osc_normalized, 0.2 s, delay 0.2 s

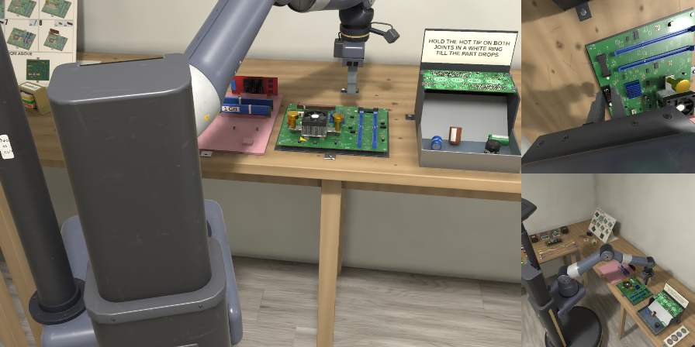R 490 -461 875, 0 0 -100, -94 34 0, 14. Base. Camera -712 -55 1469, 82 -12 -55, -17 -98 -3

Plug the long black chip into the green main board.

[-0.010, -0.025, -0.061, 0.000, 0.000, 0.000, 0.88, 0.000, 0.000, 0.000]
